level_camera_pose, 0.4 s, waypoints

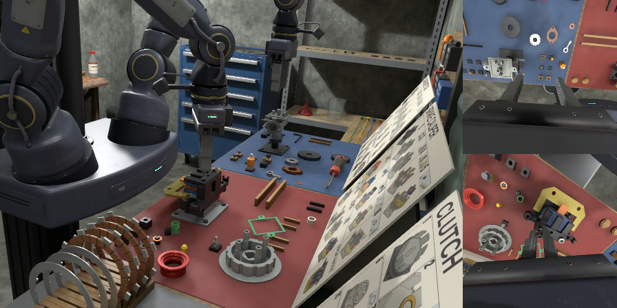R -30 285 723, 0 100 0, -19 0 98, 12. L 144 187 1081, 0 100 0, -40 0 -92, 60. Base. Camera 411, 3 34 94, 100 -8 0
R493571431500600500481500598012 L536547520500600500460500408060 B500500500

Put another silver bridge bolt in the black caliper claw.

R493574431500600500482500598007
